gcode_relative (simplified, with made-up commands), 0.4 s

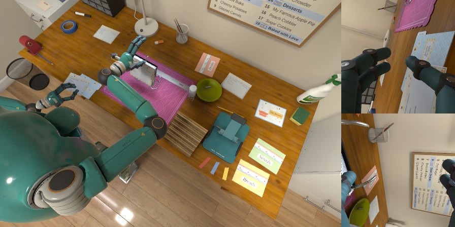R 610 -19 287, 96 -1 -28, 28 1 96, 120, tips 0 -69 145, 12 68 146, -12 68 147. L 295 299 73, 94 -29 -15, -23 -24 -94, 20, tips 0 19 146, 12 -18 147, -12 -18 147. Base. Camera 218 -458 948, 28 20 -94, 55 -83 -1

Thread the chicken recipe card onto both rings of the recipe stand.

T1 G91 G1 X2.8 Y-6.3 Z-0.6 A-0.3 B0.3 C-0.1 S120.1
T2 G91 G1 X-68.9 Y76.6 Z-28.4 A11.3 B-10.2 C6.9 S20.3
